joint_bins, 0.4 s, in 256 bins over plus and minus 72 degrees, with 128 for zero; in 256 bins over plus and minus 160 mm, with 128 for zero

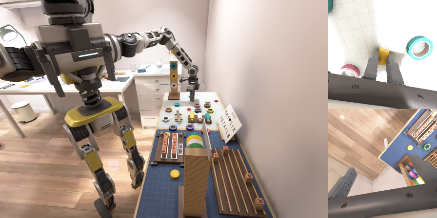R joints 123 34 -95 102 -60 98 -112, 387 -115 410, 0 0 -100, 0 100 0, 110. L joints 58 101 -108 86 103 -41 -9, 188 610 23, 0 0 -100, -23 97 0, 17. Torso joints 476. Base. Camera 755 -224 526, -63 59 -51, 71 70 -5

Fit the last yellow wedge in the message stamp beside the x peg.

128 128 128 128 128 128 128 255 129 135 136 135 124 120 130 0 128 128 128 128
